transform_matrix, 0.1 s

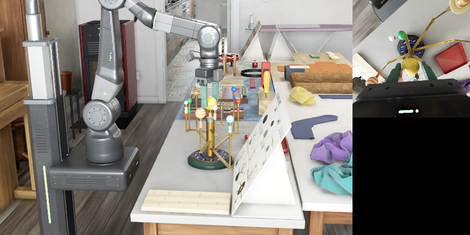R 469 -86 1003, 0 1 -100, 50 87 0, 55. Camera 566 -1750 1435, -12 95 -28, 99 12 -2
matrix: -0.866 0.499 -0.001 0.469 0.499 0.866 0.005 -0.086 0.003 0.004 -1.000 1.003; gripper: 0.055

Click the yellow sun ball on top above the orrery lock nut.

matrix: -0.866 0.500 -0.002 0.469 0.500 0.866 0.005 -0.087 0.004 0.003 -1.000 1.007
